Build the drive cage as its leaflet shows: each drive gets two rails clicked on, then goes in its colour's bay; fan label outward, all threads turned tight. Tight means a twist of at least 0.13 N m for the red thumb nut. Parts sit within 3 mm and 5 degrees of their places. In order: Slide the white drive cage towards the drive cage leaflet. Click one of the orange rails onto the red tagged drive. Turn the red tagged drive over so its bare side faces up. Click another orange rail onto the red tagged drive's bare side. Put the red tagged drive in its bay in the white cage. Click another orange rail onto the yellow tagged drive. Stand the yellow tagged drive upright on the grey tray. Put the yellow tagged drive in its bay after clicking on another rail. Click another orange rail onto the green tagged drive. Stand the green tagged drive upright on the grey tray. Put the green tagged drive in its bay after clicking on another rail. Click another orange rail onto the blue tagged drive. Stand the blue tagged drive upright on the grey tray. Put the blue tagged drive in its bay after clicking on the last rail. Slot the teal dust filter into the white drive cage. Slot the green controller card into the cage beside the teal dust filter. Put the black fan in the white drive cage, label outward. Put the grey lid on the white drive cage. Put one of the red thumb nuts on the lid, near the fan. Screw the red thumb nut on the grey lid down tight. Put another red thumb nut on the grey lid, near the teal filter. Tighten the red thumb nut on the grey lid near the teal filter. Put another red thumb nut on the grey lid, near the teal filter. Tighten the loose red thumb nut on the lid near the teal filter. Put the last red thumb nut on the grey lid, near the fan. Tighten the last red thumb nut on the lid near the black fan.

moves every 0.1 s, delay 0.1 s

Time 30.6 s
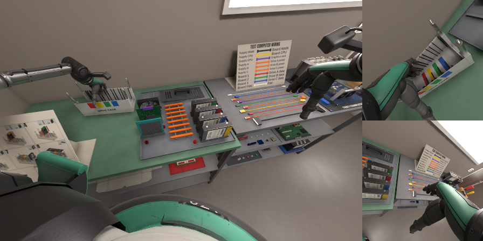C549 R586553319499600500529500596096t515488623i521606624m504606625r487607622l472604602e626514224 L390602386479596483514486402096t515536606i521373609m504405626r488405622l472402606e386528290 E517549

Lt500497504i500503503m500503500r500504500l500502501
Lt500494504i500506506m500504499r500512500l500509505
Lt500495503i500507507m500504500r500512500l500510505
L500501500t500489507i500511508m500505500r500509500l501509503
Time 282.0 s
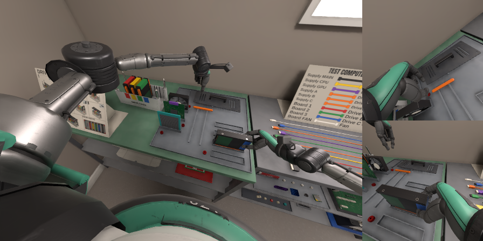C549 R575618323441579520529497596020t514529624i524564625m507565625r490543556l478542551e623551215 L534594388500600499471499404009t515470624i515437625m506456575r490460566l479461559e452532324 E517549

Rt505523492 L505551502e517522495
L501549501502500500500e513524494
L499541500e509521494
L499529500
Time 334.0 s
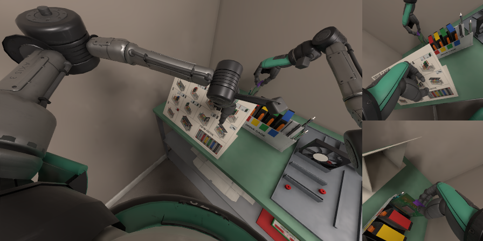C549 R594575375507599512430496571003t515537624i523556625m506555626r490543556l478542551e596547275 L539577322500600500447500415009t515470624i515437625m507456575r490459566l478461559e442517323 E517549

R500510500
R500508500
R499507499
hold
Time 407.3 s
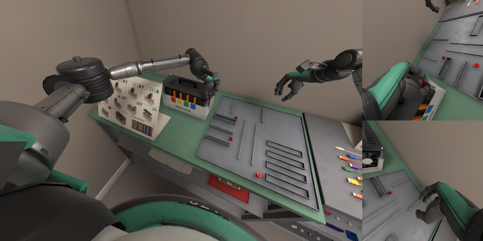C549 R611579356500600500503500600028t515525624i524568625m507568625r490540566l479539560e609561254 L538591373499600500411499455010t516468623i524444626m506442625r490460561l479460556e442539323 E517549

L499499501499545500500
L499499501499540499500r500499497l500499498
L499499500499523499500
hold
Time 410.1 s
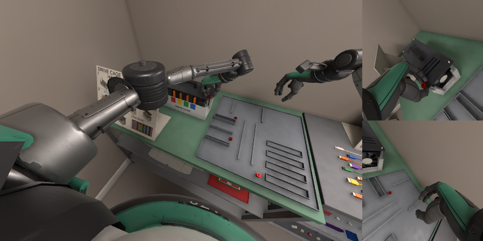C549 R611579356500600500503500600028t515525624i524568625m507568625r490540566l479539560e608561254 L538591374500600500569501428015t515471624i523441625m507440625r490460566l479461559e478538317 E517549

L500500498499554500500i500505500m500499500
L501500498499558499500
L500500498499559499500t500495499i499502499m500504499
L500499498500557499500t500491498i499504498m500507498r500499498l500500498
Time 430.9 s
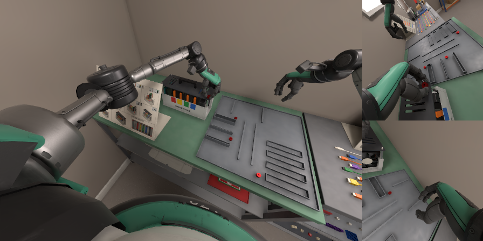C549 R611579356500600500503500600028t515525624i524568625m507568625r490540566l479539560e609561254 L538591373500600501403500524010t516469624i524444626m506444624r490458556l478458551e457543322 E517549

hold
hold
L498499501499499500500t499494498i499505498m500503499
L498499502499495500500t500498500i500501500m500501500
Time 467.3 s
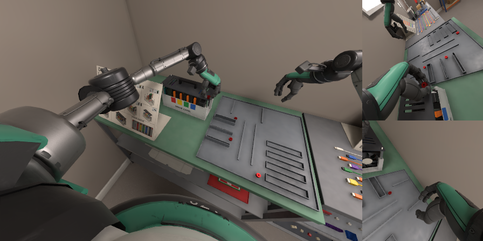C549 R611579356500600500503500600028t515525624i524568625m507568625r490540566l479539560e609561254 L538592373500600500403500523013t521469624i523442626m506440625r491458556l478459551e457544322 E517549

Lt496504500i500489499r500501506
Lt496502500m500495500r499501505l501502506
L500499500500498500500t497500500i500497500
L500498500500482500500i500501501r500500502l500500503e478500502
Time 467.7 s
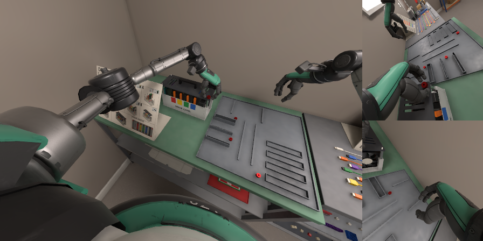C549 R611579356500600500503500600028t515525624i524568625m507568625r490540566l479539560e609561254 L538592373500600500403500523027t517474624i523431625m506433625r490460561l479461556e457544322 E517549

L500498500500463500500r500500502l500500502
L500498499501455500500r500500502l500500502
L500499499501455499500r500500502
L501499499500455499500r500500502e487509497
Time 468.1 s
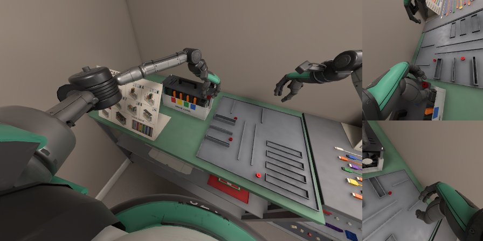C549 R611579356500600500503500600028t515525624i524568625m507568625r490540566l479539560e609561254 L538592373499600501405499470026t516473624i523433626m506433625r490460564l478461558e445544322 E517549

L502500499499452499500r500500502e502523494
L502500500500448500500t499501500m501499500
L501500501501446500500t499500501m501500501
L500501501501448500500l500500501
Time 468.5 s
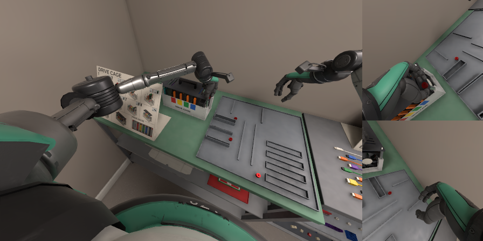C549 R611579356500600500503500600028t515525624i524568625m507568625r490540566l479539560e609561254 L538592373500600500450500414026t515474624i523433626m506432625r490460566l478461559e444549321 E517549

L499501500500467501500t500499500m500501500
L500500499500488501500
L499500500
hold
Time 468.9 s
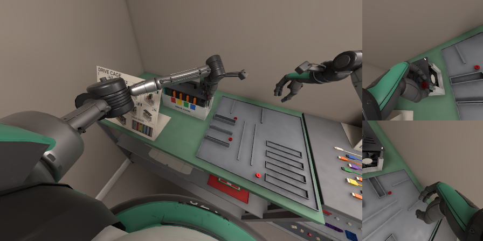C549 R611579356500600500503500600028t515525624i524568625m507568625r490540566l479539560e608561254 L538592374500600501487501401025t515473624i523433626m507433625r490460566l478461560e452550321 E517549

hold
hold
hold
L500500500
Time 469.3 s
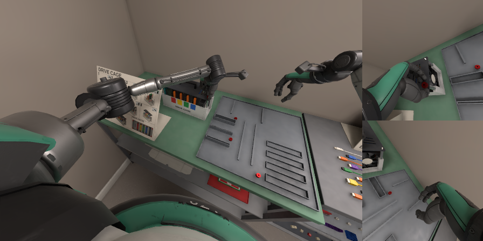C549 R611579356500600500503500600028t515525624i524568625m507568625r490540566l479539560e609561254 L538592374500600501487501401025t515473624i523433626m507433625r490460566l478461560e453550321 E517549

L500501500
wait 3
L500500500
L499502500
L499503499499499500500
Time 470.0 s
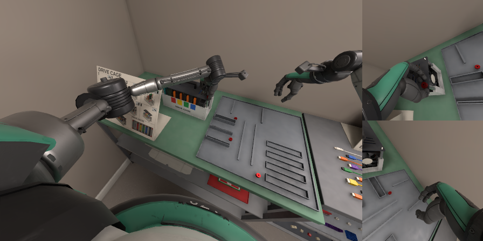C549 R611579356500600500503500600028t515525624i524568625m507568625r490540566l479539560e609561254 L538592374500600501487501401025t515473624i523433626m507433625r490460566l478461560e453550321 E517549

L500500500500500500500
L500500500
Li501501500
hold
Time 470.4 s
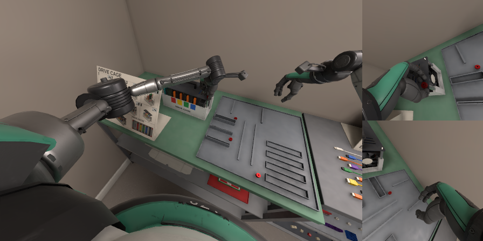C549 R611579356500600500503500600028t515525624i524568625m507568625r490540566l479539560e609561254 L538592374500600501487501401025t515473624i523433626m507433625r490460566l478461560e453550321 E517549

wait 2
L501499499499499500500t500499500i500502500m500501500
L502498498498499500500t500496500i499506500m500505500
hold
Lt500496500i500506500m500505500
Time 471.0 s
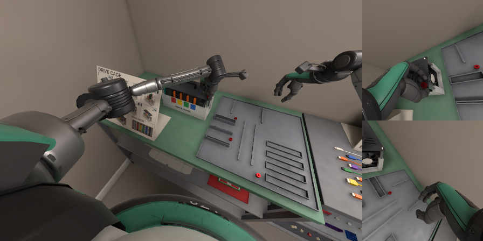C549 R611579356500600500503500600028t515525624i524568625m507568625r490540566l479539560e609561254 L539592373500600499488499401022t515472624i524436626m507435625r490460566l478461560e453550321 E517549

Lt500496500i500506500m499500500
Lt500496500i500506500m500499500
Lt500496500i500506500
Lt500501500i500506500
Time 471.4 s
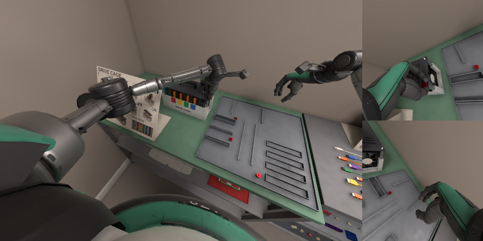C549 R611579356500600500503500600028t515525624i524568625m507568625r490540566l479539560e609561254 L539592373500600499488499401013t515467624i524443626m506437625r490460566l478461560e454550321 E517549

Lt500495498i499504498m500503499l501500499
Lt501485495i498507496m499508497r500500498l501500497
Lt502482494i498508496m499509497r500500497
L499500500500502500500t501485495i498506497m500507497
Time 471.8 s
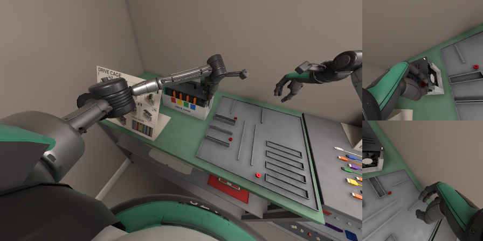C549 R611579356500600500503500600028t515525624i524568625m507568625r490540566l479539560e609561254 L539592373500600499488499401009t515466624i524446625m506438625r490460566l479461559e453550321 E517549

L498499500500511500500t501484494i498506497m500509496r500500497l501500497
L498499500500520500500t501481493m500511496r500500497
L498499500500525500500t501479491i498508497m499512495
L499499500500526500500t501476490i498509496m499513494r500500497l500500498
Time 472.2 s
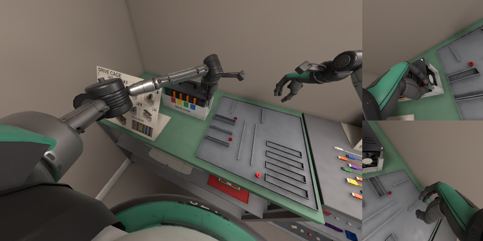C548 R611579356500600500503500600028t515525624i524568625m507568625r490540566l479539560e609561254 L539592373500600499472499404006t516464624i523448624m506438625r490460562l479461555e450550321 E517549

L499499500500527499500t501474488i498511495m499514493l500500498
L499499500500525499500t499475488r500499497l500500498
L499499501500515499500t498475488i497511495m501514493l500499498
L500499501500506499500t496476489i497508497m501515493
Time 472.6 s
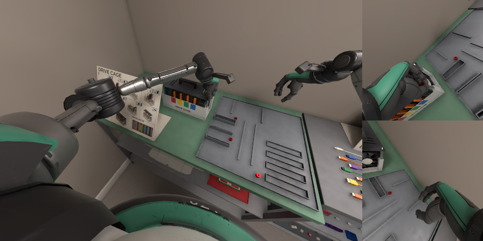C549 R611579356500600500503500600028t515525624i524568625m507568625r490540566l479539560e609561254 L539592373499600499442499419002t519461623i523450623m504439625r490460559l479461553e444551321 E517549

Lr499499499
hold
Lt496476489i499507497r500499499l500499499
L498499502
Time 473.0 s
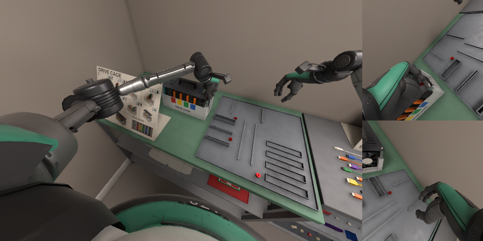C548 R611579356500600500503500600028t515525624i524568625m507568625r490540566l479539560e609561254 L539592372500600499434499425000t519461623i522452623m506439625r490459557l479459551e444551321 E517549

L499500500
Lt495476488i499505497r499499499l500499500
Li498510495m500517492
hold
L500500500
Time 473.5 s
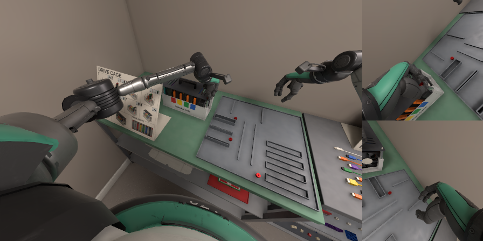C549 R611579356500600500503500600028t515525624i524568625m507568625r490540566l479539560e609561254 L539592372500600499434499425000t518461623i523453622m506439625r490458556l478458551e444551320 E517549

Lt495475488i497507497m498517492r500499500
hold
Lt495475488i497507497
Lt495476488i498506497
Li497506496
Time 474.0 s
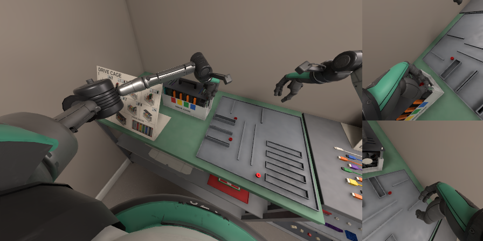C548 R611579356500600500503500600028t515525624i524568625m507568625r490540566l479539560e609561254 L539592372500600499434499425000t516461623i524454623m506439625r490457556l478458551e444551321 E517549

L499500501t497487494i498503498m499510496
L498499502500501500500t499500500i500498501m500501500
Lt499502500i501497501m500499500
L498499502t499503500m501498500
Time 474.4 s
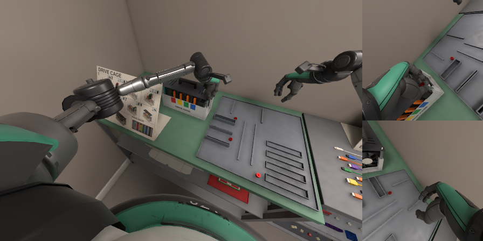C548 R611579356500600500503500600028t515525624i524568625m507568625r490540566l479539560e609561254 L539592372500600499434499425002t517463623i524453623m506438625r490457556l478458551e444551321 E517549

L498499502500499500500i501497500m500498500
Lt498503500i501497500m500497500
L499499501500492500500t498505500i502492500m500495500r500501501l500501501
L500499501500477501500t498509500i500484501m500493500r500500503l500500503
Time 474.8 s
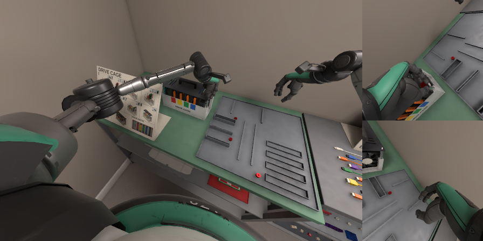C549 R611579356500600500503500600028t515525624i524568625m507568625r490540566l479539560e609561254 L538592373500600499434499424009t517467623i525449623m506436625r490457556l478458551e444551321 E517549

L500499501500466501500t498506500i499483501m500496500r500502505l501502505
L501500500500462500500t499503501m500499500l501503504
L501501500501468500500t500500501i498497501m500502500r501503504l501502504
L500501499501483501500m500503500r500502504l500501504
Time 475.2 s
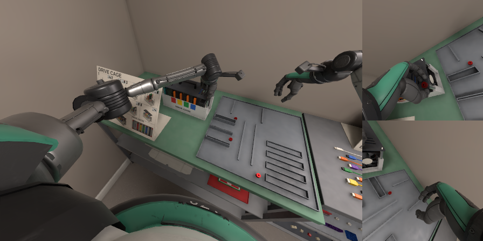C549 R611579356500600500503500600028t515525624i524568625m507568625r490540566l479539560e609561254 L538592373501600499479499402028t515474624i525432624m506430625r490459561l478461556e450551320 E517549

Lr500501503
L500499500r500500502
L500499500r500499501
Lr500499501
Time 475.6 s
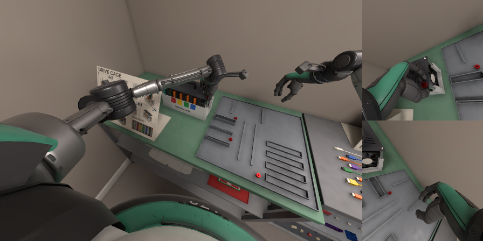C549 R611579356500600500503500600028t515525624i524568625m507568625r490540566l479539560e609561254 L538592373500600500488500401026t515473624i524433625m506433625r490460565l478461559e454552320 E517549

hold
Lt500495500i500504500m500505500r500500501l501500500
L500500500
Lt500495500i500505500m500505500
L500500500t500495500i500505500m500505500
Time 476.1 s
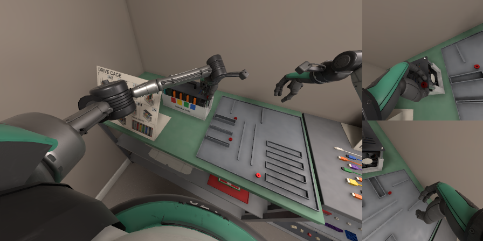C549 R611579356500600500503500600028t515525624i524568625m507568625r490540566l479539560e609561254 L538592373500600500488499401022t515471625i524435625m506435625r490460566l479461559e454552320 E517549

Lt500496500i500505500m500505500
Lt500498500i500505500m500501500
Lt500500499i500505500m500500499
Li500505500
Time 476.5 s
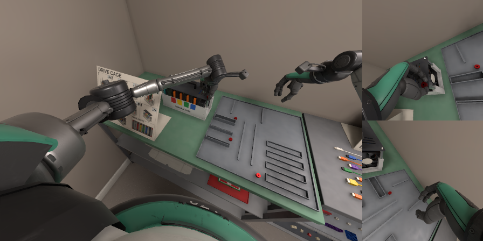C549 R611579356500600500503500600028t515525624i524568625m507568625r490540566l479539560e609561254 L538592373500600500488499401013t515467625i524441625m507439626r490460566l479461559e454552320 E517549

Lt500494498i499502499m500505498
Lt502482495i498506497m499510496r500500498l500500498
Lt502476492i498509496m499513495r500500497
Ll501500497
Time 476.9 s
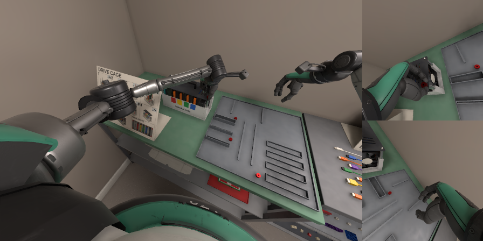C549 R611579356500600500503500600028t515525624i524568625m507568625r490540566l479539560e609561254 L538592373500600499488499401010t515466624i523444625m506440625r490460566l479461559e454552320 E517549

L500499500500506500500i498509496r500500497
L500500500500516500500i498509496r500500497l501499497e487496502
L500500499500523499500t502477491
L499499499500526499500i498510496m500512494r500500497l500500498
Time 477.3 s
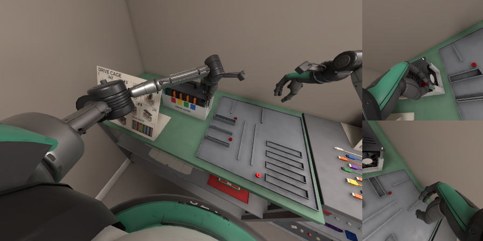C549 R611579356500600500503500600028t515525624i524568625m507568625r490540566l479539560e609561254 L538592373499600500477499403008t516465624i523444625m506440625r490460562l479461556e451551320 E517549

L499499499500526500500t500476490m500513494l500500498
L499500500500526500500t499474489i497511496m499515493r500499497l500500498
L500499500500521499500t498472487i497512495m499516492l500499498
L500499500500511499500t495479491i498509496m500512494r500499498
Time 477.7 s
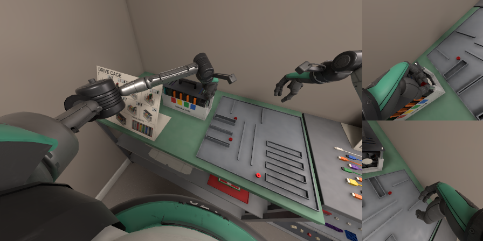C549 R611579356500600500503500600028t515525624i524568625m507568625r490540566l479539560e609561254 L538592373499600500445500416006t519463624i524445625m506440625r490460559l479460553e445551320 E517549

Lt493482492m501510495r499499498l500499499
Lt493479491i499510496m500511495l500499499
Lt493475489i498512495m500512494r499499499
L500499499t493472487m500514493r500498499l500499499
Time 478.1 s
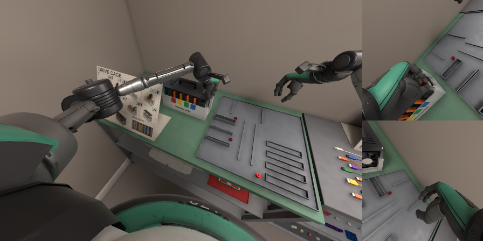C549 R611579356500600500503500600028t515525624i524568625m507568625r490540566l479539560e609561254 L538592373500600500434500425006t521464624i523445624m506442625r490459556l478459551e443551320 E517549

hold
L500499499500504500500t492473487m499514493
L500499499500511500500
L499499500500516500500
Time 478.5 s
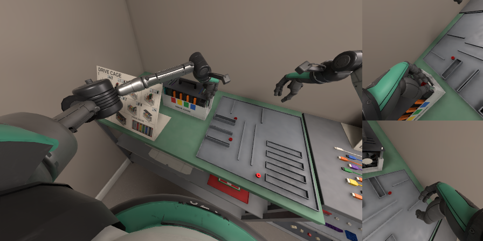C549 R611579356500600500503500600028t515525624i524568625m507568625r490540566l479539560e609561254 L539592373500600500432500426005t519463624i523446624m508440625r490457556l478458551e443551320 E517549

L497499502500518500500i499503499m498517492
L497499502500515500500
Lt493475488i500501499m499518490
L498499503
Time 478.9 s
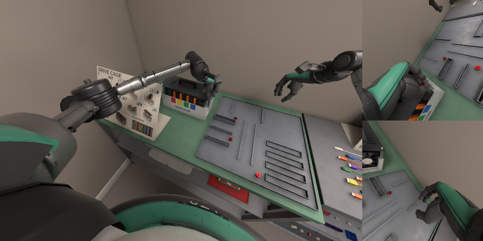C548 R611579356500600500503500600028t515525624i524568625m507568625r490540566l479539560e609561254 L539592372500600500417500445001t518461623i522450623m505440626r490457556l478458551e442551320 E517549

L498499503500500500500t492477489i498507497m500518491
hold
hold
hold
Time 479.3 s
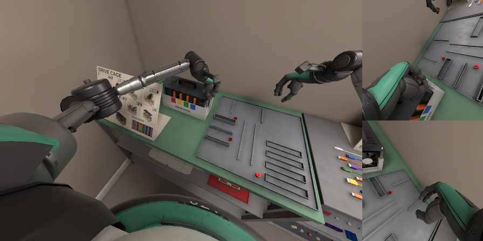C548 R611579356500600500503500600028t515525624i524568625m507568625r490540566l479539560e609561254 L539592372500600500416500446000t518461623i522451622m503440625r490457556l478458551e442551321 E517549

L499500501500500500500t491477489
hold
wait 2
L500500500t491477489m503518491
hold
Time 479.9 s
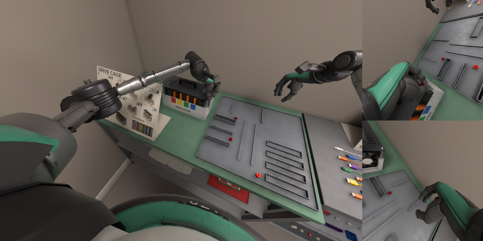C548 R611579356500600500503500600028t515525624i524568625m507568625r490540566l479539560e609561254 L539592372500600500416500446001t517461623i521451622m502440625r490457556l478458551e442551320 E517549

hold
Lt493476489i499507497m498516492
Lt496477489m497513494
hold
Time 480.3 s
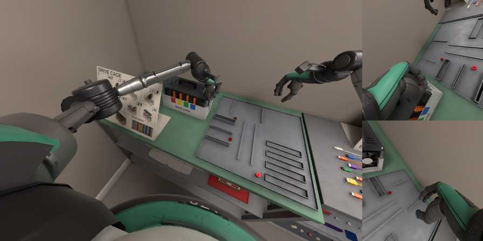C548 R611579357500600500503500600028t515525624i524568625m507568625r490540566l479539560e608561255 L540593371500600500416500446000t511459622i521453622m508443624r490457556l478458551e442551321 E517549

Lm498515493
Lt498483493i500504498m499512495
L494499508t499494498i500501499m499504498
L493499510500500501500t500501500i500499500m499499500
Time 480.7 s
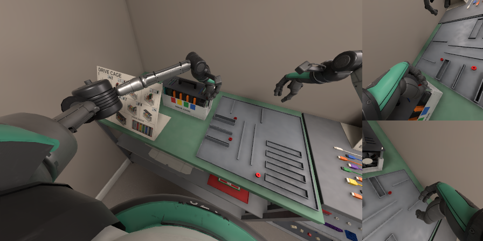C548 R611579357500600500503500600028t515525624i524568625m507568625r490540566l479539560e609561254 L540592371500600499415500447000t511459623i521454622m508443625r490457556l478458551e443551321 E517549

Lt499501499i500498500m499499499
L494500508501499500500t497501499i500498500m500499499
Lt496500499i500498500m500500499
L495500505500495501500t494501499i500497500m500499499
